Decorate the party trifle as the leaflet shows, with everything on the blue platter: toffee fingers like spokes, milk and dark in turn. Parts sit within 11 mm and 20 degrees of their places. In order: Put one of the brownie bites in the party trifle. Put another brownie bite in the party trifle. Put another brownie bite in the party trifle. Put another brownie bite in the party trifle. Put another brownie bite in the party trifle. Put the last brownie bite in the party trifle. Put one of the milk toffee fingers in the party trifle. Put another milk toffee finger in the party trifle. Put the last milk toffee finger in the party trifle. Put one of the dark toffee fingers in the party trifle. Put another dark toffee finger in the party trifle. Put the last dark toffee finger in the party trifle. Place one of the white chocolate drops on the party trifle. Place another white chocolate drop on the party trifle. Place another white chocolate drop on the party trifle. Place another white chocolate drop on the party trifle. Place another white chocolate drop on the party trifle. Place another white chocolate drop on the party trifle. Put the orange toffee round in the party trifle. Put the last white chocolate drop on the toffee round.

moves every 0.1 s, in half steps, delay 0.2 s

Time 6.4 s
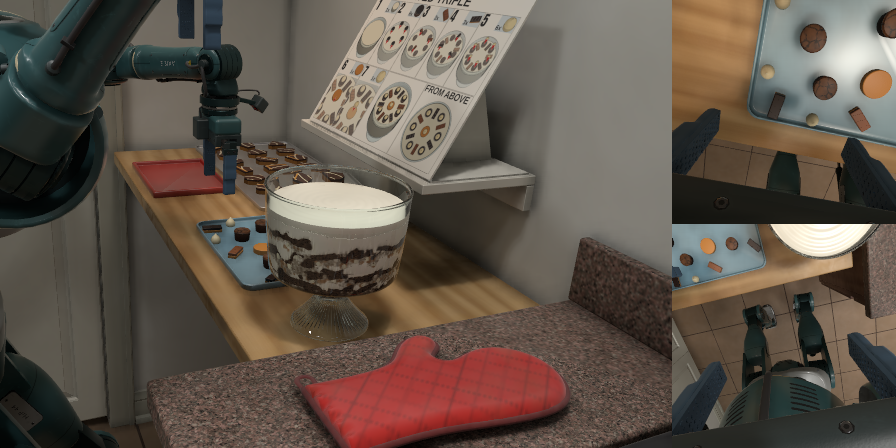C521 R456526479500600500544500410110e470485406 L452597552500600499543499410110e389551594

hold
B499500495
B497500482
B495499465
B493499450
B491499439
B490499434
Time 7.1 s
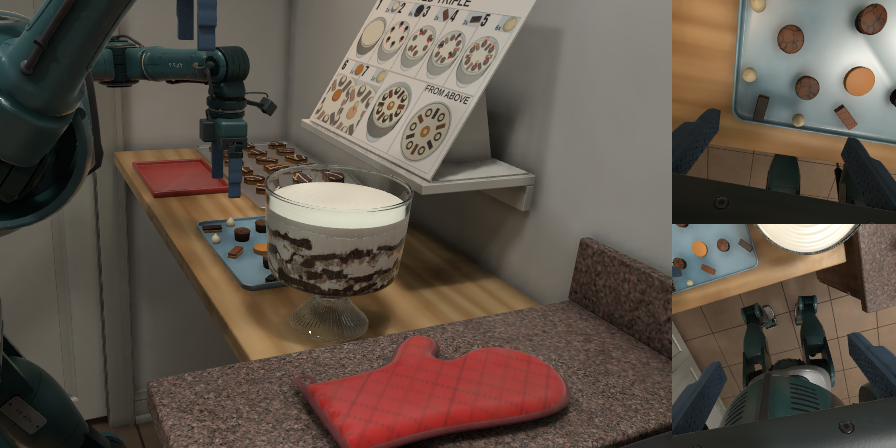C521 R456526471500600500535500406110e463485397 L458597544500600499535499406110e400551592

B490499433
B491499439
B493499449
B495499465
B498500483
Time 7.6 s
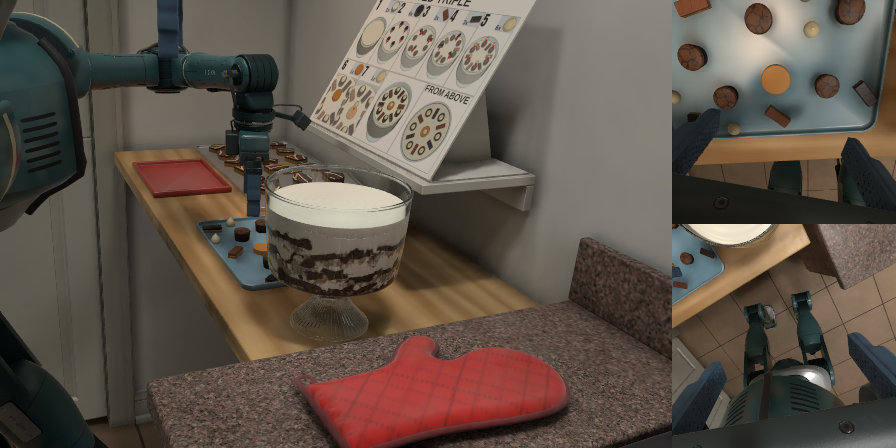C521 R452526453500600500513500401110e442485379 L471597523500600499513499401110e425551583

hold
hold
hold
hold
R500500489 L493510517500492500500
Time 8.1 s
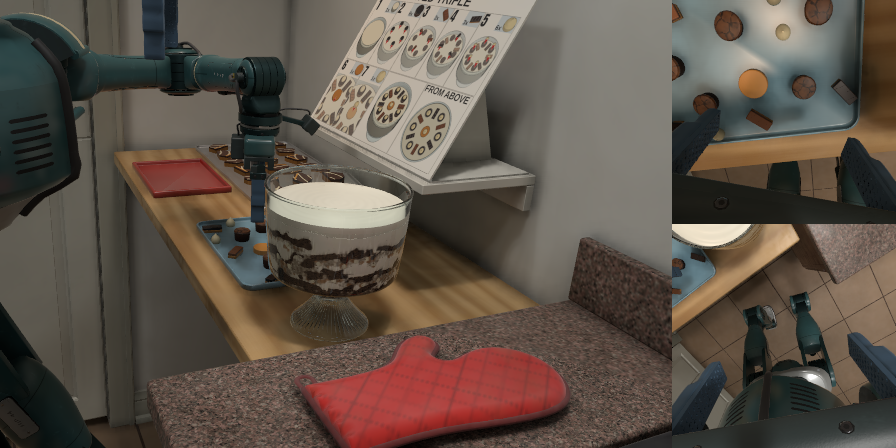C521 R451526451500600500510500401110e439485377 L473597521500600499510499400110e428551582

R502500477 L485524537500486500460
R504500457 L480532552500480500460
R506500436 L477536560501476498460
R508500415e480530430 L477536564501472498460
R508500402e473536421 L476538566500472500460
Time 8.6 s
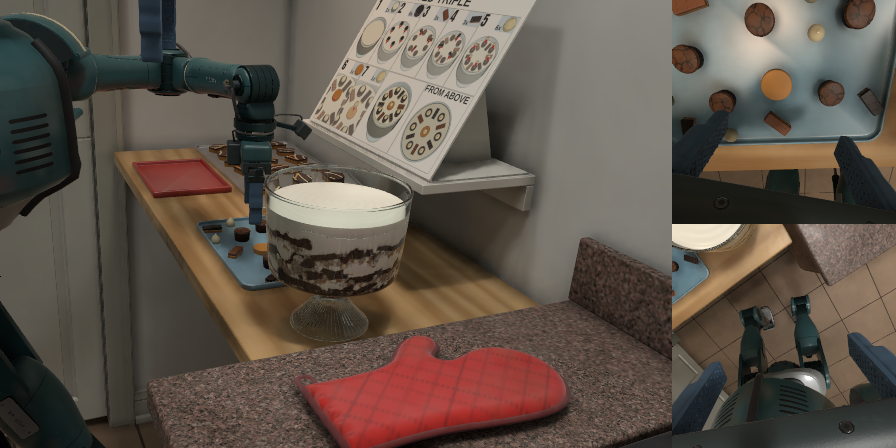C521 R452526442500600500510500401110e438488369 L469603531501600499524499403087e418552587

R507500393e470546417 L478536562500474500468
R509502390e470552422 L482530551500478500500
R511502389e468556427 L488518532
R509500394e470552439 L496504511500496500500
R507500410e470542452 L500500500
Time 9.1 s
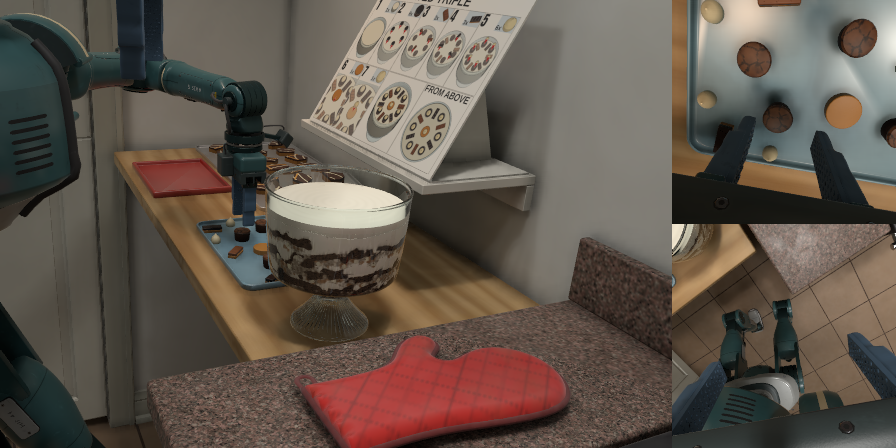C521 R455526414500600501510501401110e431501348 L464611545501600499543499410046e404552592

R507500428e460524465
R504500450e461508478
R502498467500500500500e470500488
Re485498494
R501500496
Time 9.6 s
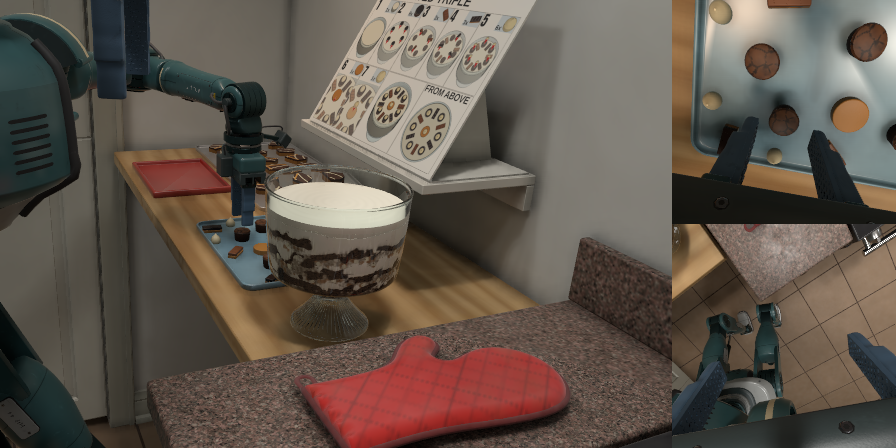C521 R457526396500600501510501401110e422507339 L464611545501600499543499410046e403552592

hold
R500500500
L500504500
L500522500
L500542500500502500500
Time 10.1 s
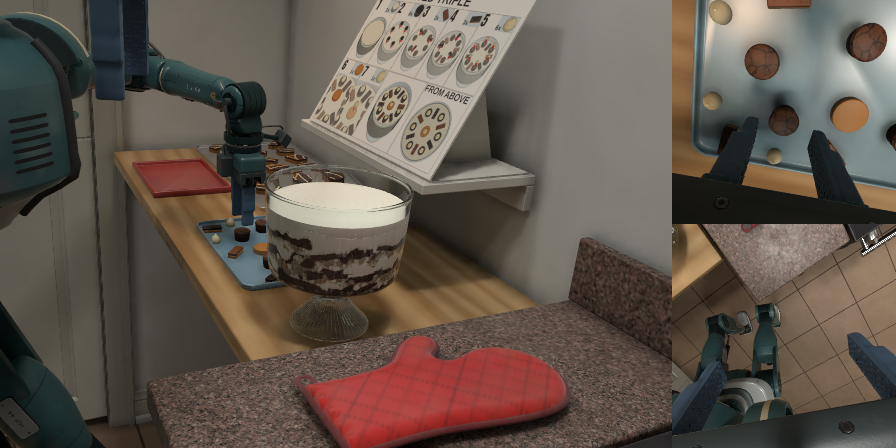C521 R457526396500600500510500401110e421507339 L464611545501600499543499410046e404552592

L499542502
L498530499500500500497
L500516500
L500508500500500500497
hold
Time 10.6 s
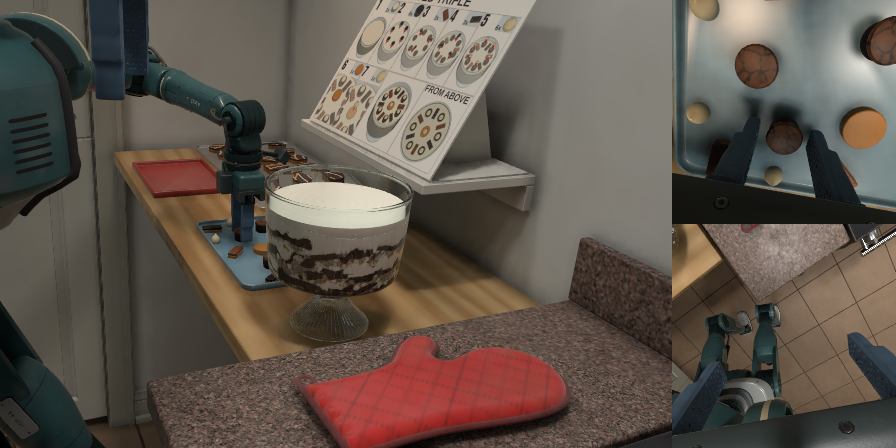C521 R457526396500600501510500401110e421507339 L464620545501600499543499410043e404554591

L500500500500500500497
hold
L500500500500500500497
hold
L500500500500500500497
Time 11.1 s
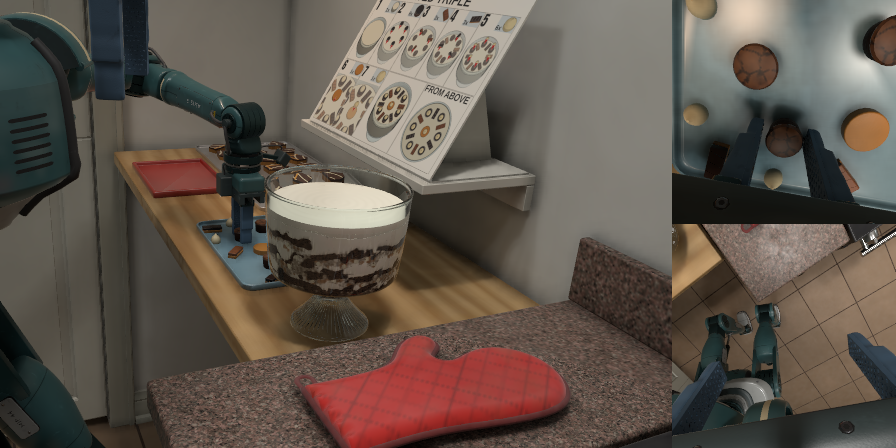C521 R457526396500600500510500401110e421507339 L464620545501600499543499410034e404554591

hold
L500500500500500500497
hold
L500500500500500500497
hold
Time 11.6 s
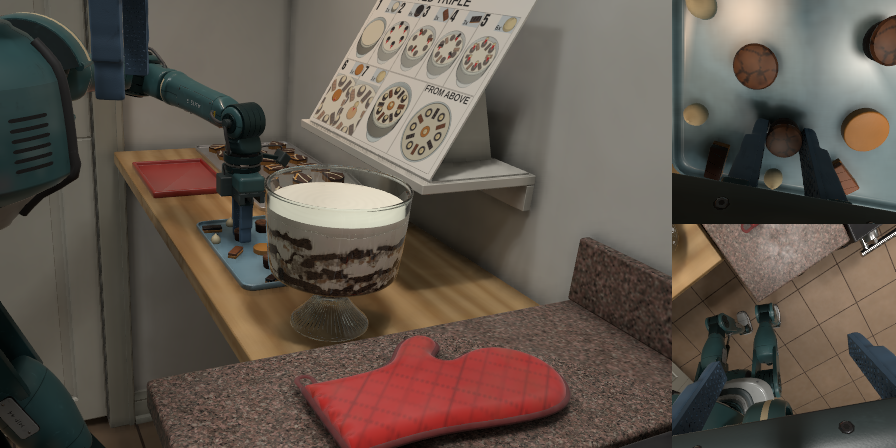C521 R457526396500600500510500401110e421507339 L464620545501600499543499410028e404554591

L500500500500500500497
hold
L500500500500500500497
hold
L500500500500500500497
L500496500500500500496
L500490500500500500509
L500480500500500500509
L499466502
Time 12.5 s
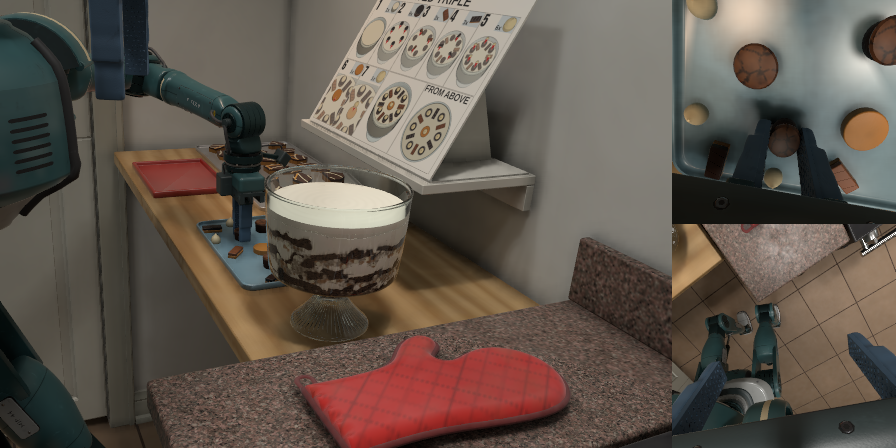C521 R457526396500600500510500401110e421507339 L464619545501600499543499410025e404554591

L503452497
L513438484
L523428468
L534418457
L541416451
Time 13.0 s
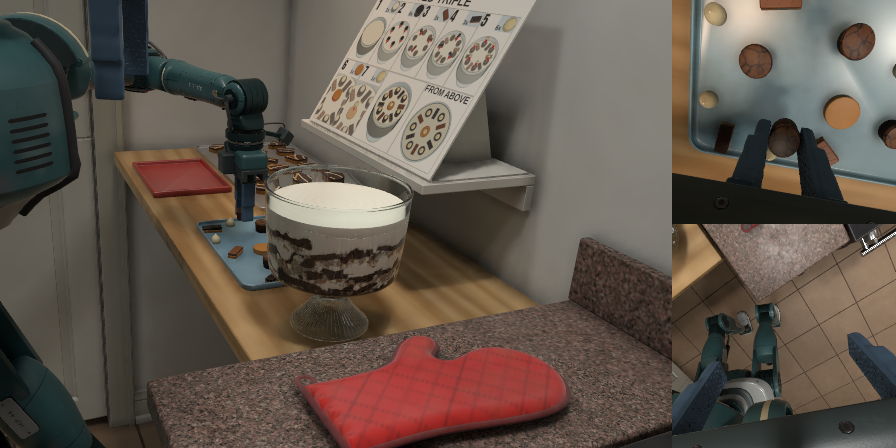C521 R457526396500600500510500401110e421507339 L466605542501600499542499409025e407552591

L545414447e576478470
L547418441e578470464
L549422440
L553426437e575458450
L554430433e569442445
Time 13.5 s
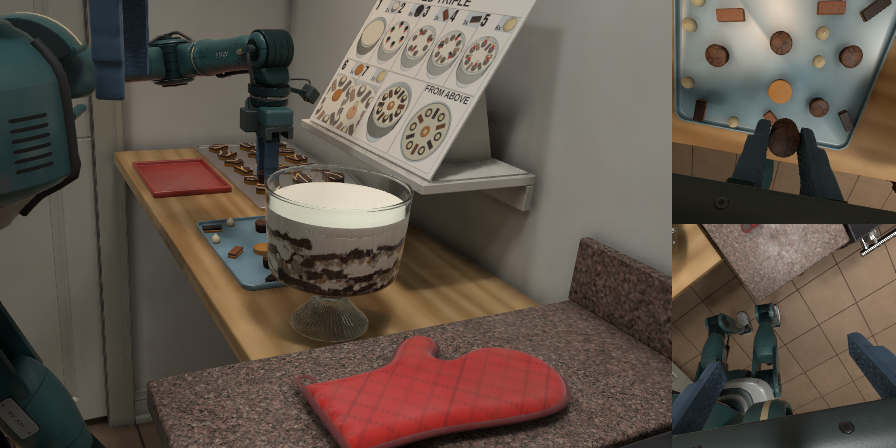C521 R457526396500600500510500401110e421507339 L478583527500600499542499409025e428546582

L557434430e563434439
L560442429e557434432
L564450424e556442423
L566460420e554458416
L566474420
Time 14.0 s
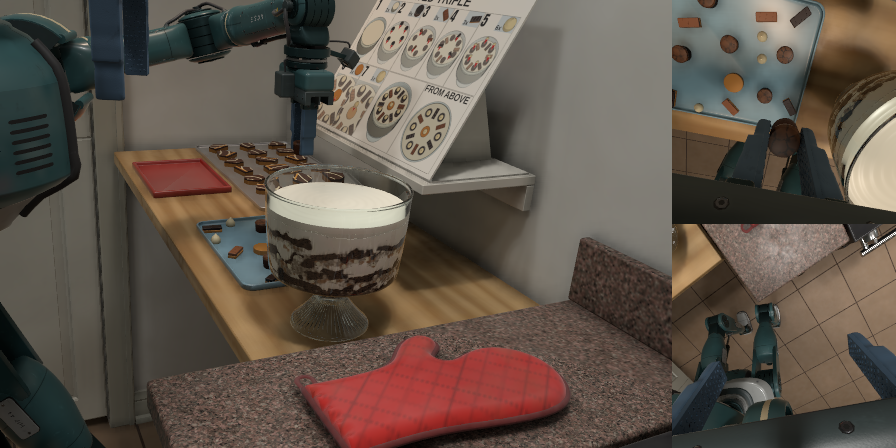C521 R457526396500600500510500401110e421507339 L494566509500600500543500409025e445529564

L566490420
L561506427
L553520435
L541524451
L522518476
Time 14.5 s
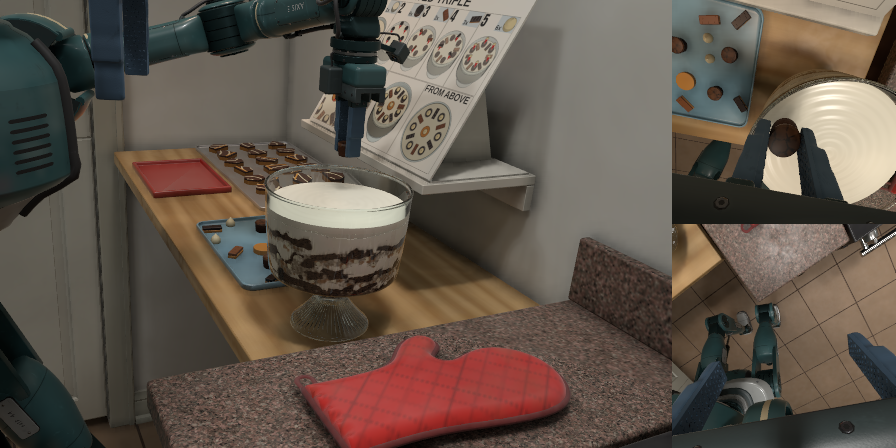C521 R457526396500600500510500401110e421507339 L510564488500600500543500409025e457526540

hold
hold
hold
hold
L502520501
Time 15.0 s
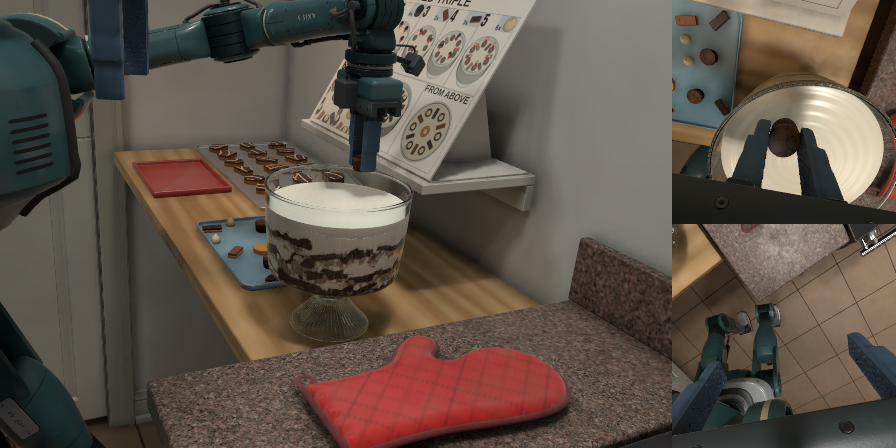C521 R457526396500600500510500401110e421507339 L513566485501600500542499409025e459527537

L506538500
L506538502
L502528501
L498516499
L498508499
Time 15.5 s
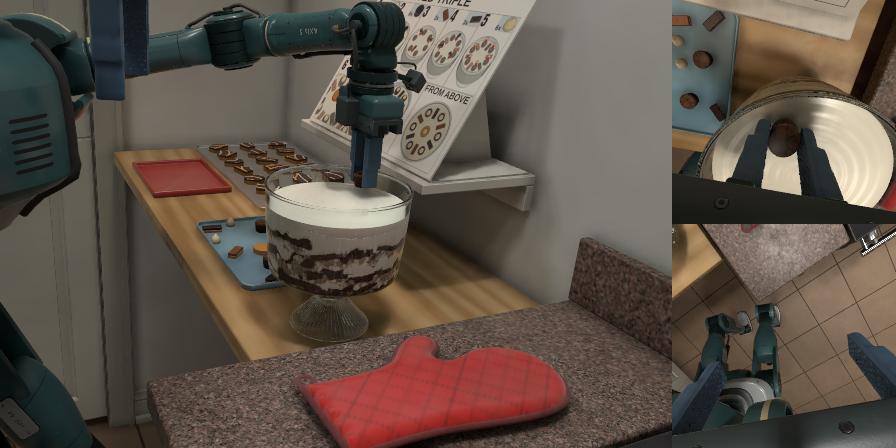C521 R457526396500600501510500401110e421507339 L514573486501600500543499409025e459531537

hold
hold
L500500500500500500511
hold
hold
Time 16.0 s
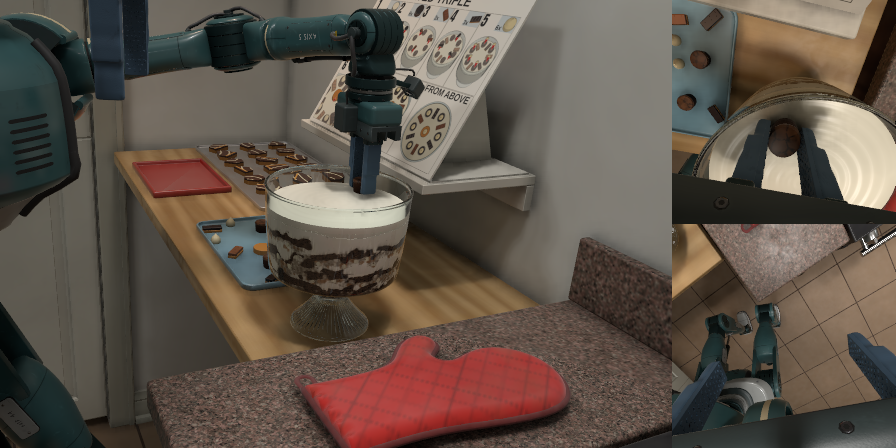C521 R457526396500600500510500401110e421507339 L513574485501600500543499409026e459531538

hold
L500498500
L500492500
L500482500
L498468499
L496458505
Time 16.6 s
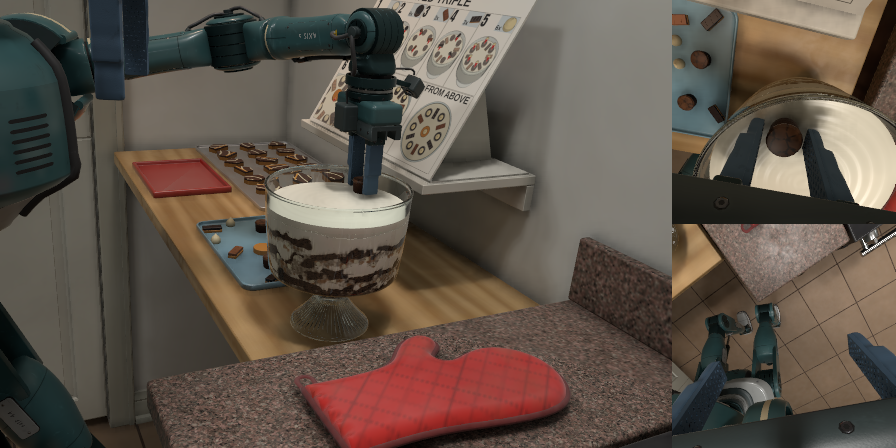C521 R457526396500600500510500401110e421507339 L513573486501600500543499409036e459530537

L487458523
L476464544500500500505
L464476563
L456486575
L450504579
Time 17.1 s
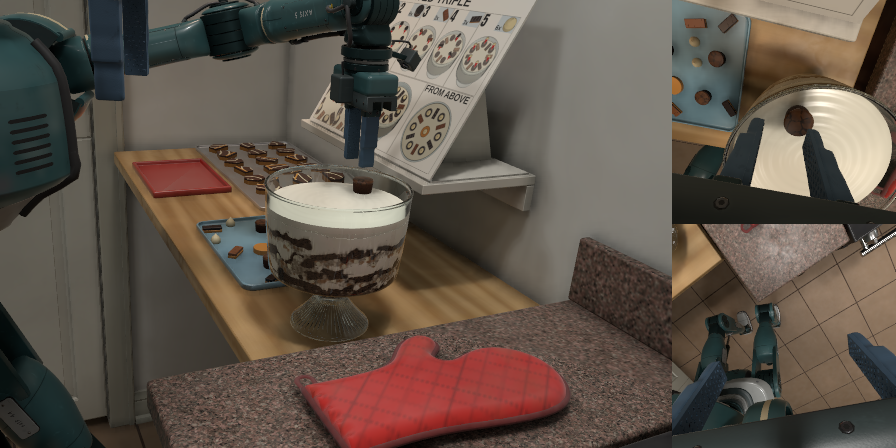C521 R457526396500600501510500401110e421507339 L510564492501600499542499409041e455526545

L447520576
L445542569
L446560556
L449580542e455534560
L454592529
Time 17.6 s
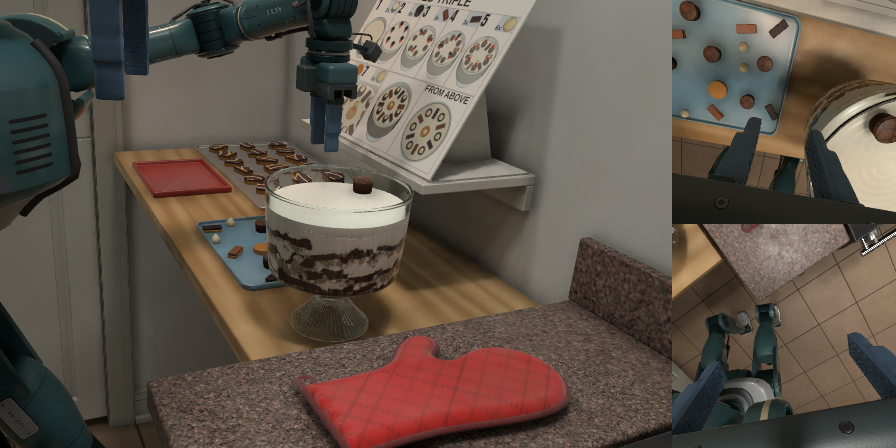C521 R457526396500600501510501401110e421507339 L496569511501600499542499409041e443532567

L458602520
L463602511
L466602504
L470598499
L475588497500498500500
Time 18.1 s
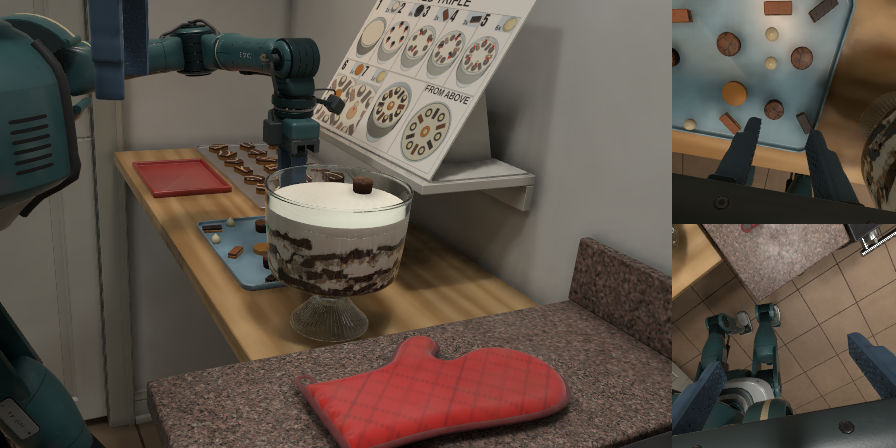C521 R457526396500600501510501401110e421507339 L484594517501600499542499409041e435543576

L483574495
L491542496
L496514499
hold
hold
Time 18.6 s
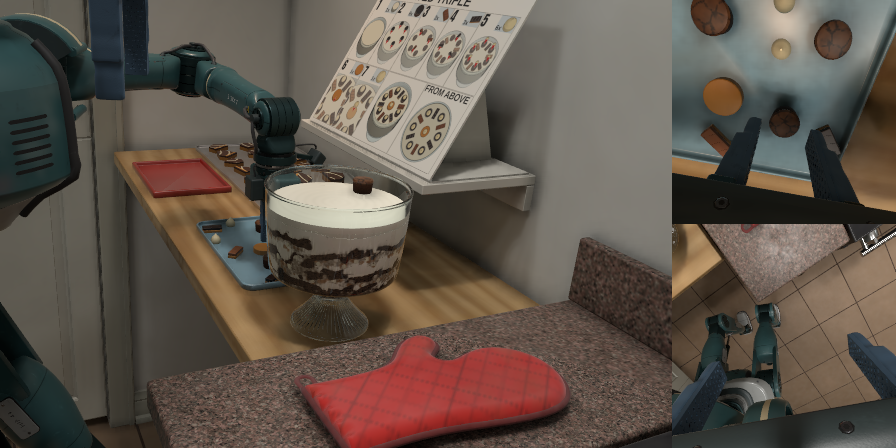C521 R457526396500600500510500401110e421507339 L480612517501600499543499410041e434550577

L500518500
L500536500499500502500e500510500
L500538500e503506497
L500528500e500506500
L500516500
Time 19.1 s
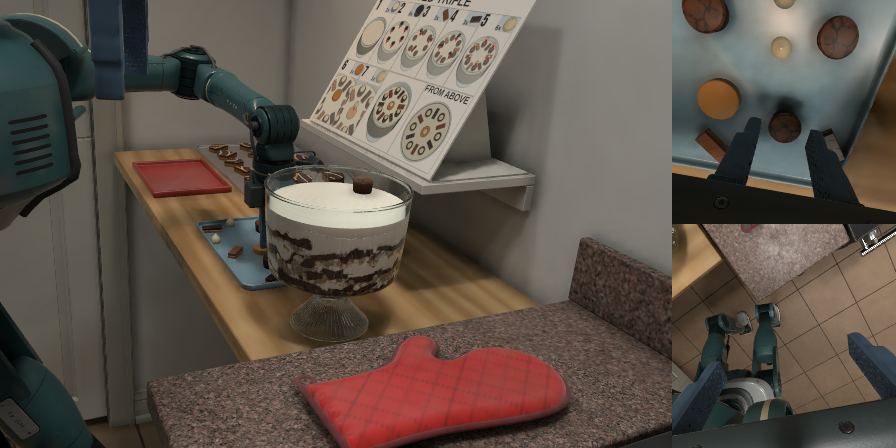C521 R457526396500600500510500401110e421507339 L479617517500600499543499410041e434551577

hold
L501502498
L501500498500500500497
L500500500
L500500500500500500497
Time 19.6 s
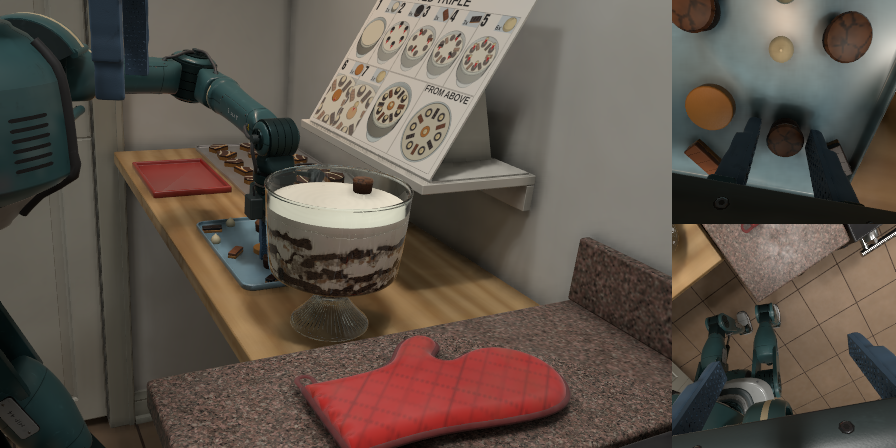C521 R457526396500600500510500401110e421507339 L479620516500600499543499410041e434552577

hold
L500500500500500500497
hold
L500500500500500500497
hold
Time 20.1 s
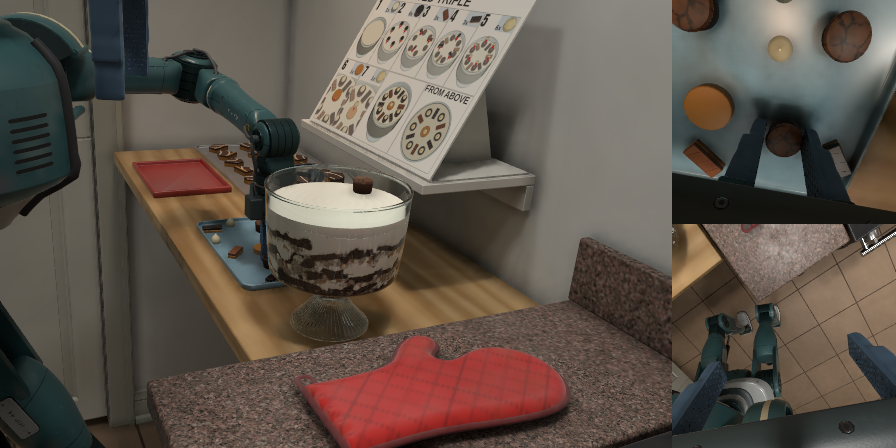C521 R457526396500600501510500401110e421507339 L479620516500600499543499410032e434552577

L500500500500500500497
hold
L500500500500500500497
hold
L500500500500500500497
hold
L500500500500500500497
L500500500500500500496
L500492500500500500509
